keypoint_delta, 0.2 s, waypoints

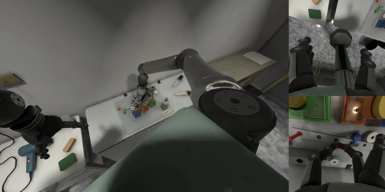R -19 742 524, -5 100 -6, -70 -8 -71, 1, tips 0 -11 144, 23 97 134, 0 8 146, -23 97 134. L -308 419 108, 0 100 0, 78 0 63, 126, tips 0 76 145, 23 -74 147, 0 -74 147, -23 -74 147. Base. Head -39 53. Camera 799, 0 80 60, 100 0 0

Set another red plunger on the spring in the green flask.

R500500500497500497503500503t500527483i500494505m500459469r500494505 L500500500500500500500500500 B500500500
